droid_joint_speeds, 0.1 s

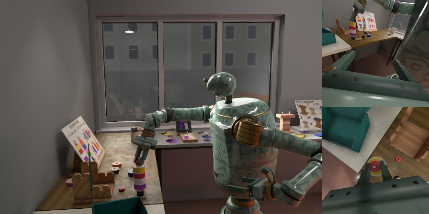R joints 100 5 -86 81 97 -82 -123, 566 106 994, 35 34 -87, 71 -70 1, 28. L joints -66 5 51 137 164 -93 103, 148 285 943, 62 -77 -15, -78 -63 -4, 110. Torso joints 273. Base. Camera 543 1239 1419, -8 -99 -14, -100 8 -2

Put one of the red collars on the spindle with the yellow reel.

[0.00, 0.00, 0.00, 0.00, 0.00, 0.00, 0.00, 0.83, 0.00, 0.00, 0.00, 0.00, 0.00, 0.00, 0.00, 0.00, 0.000, 0.000, 0.000, 0.00]
